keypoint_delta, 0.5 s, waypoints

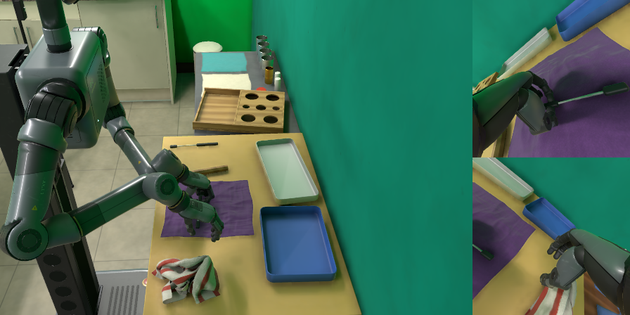R -90 969 927, 1 100 0, 100 -1 7, 44, tips 17 16 123, 26 77 125, 6 77 125, -15 77 121. L -118 1073 1164, -1 100 0, -94 -1 -35, 1, tips 17 -33 107, 25 -56 109, 6 -45 63, -14 -43 56. Base. Camera 1077, 0 60 80, 100 -1 0

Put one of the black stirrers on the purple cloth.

R501500501496500499505500499t500500500i500499500m500500500r500500500 L499507500502500500502500500t501495498i499507497m500500500r500500500 B500500500
